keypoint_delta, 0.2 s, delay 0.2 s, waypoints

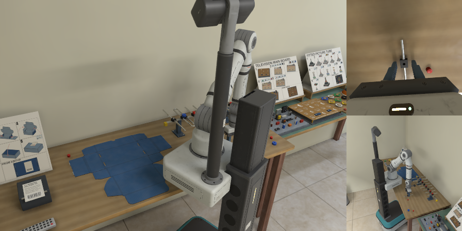R 353 978 1409, 0 100 0, 89 0 46, 40. Base. Camera 1003, 1 49 87, 100 -2 0

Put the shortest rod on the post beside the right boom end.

R500508500500500500500500500 B501500500
